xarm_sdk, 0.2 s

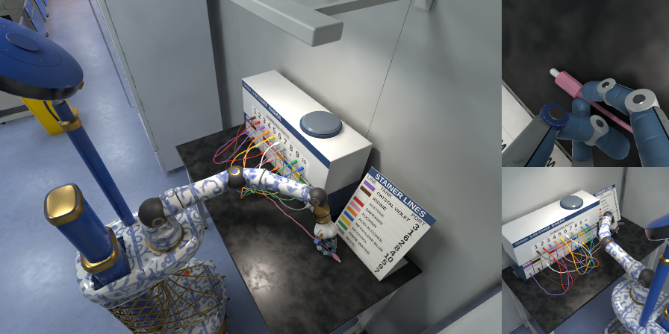R 627 -386 855, 4 -50 -86, -5 86 -50, 14, tips 0 28 101, 8 0 144, -9 0 144. Base. Camera 114 -739 1892, 31 64 -70, 88 -47 -3
arm.set_servo_cartesian([627.3, -386.1, 854.6, -149.7, 0.3, -176.3])
arm.set_gripper_position(85)
arm.move_thumb(0.0, 28.2, 101.4)
arm.move_index(8.4, 0.1, 143.7)
arm.move_middle(-8.7, 0.0, 143.6)
base.move(0.0, 0.0, 0.0)

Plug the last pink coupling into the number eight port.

arm.set_servo_cartesian([627.6, -386.1, 855.1, -149.7, 0.3, -176.3])
arm.set_gripper_position(0)
arm.move_thumb(0.0, 28.1, 101.9)
arm.move_index(-4.7, 0.6, 136.9)
arm.move_middle(5.2, 0.5, 136.9)
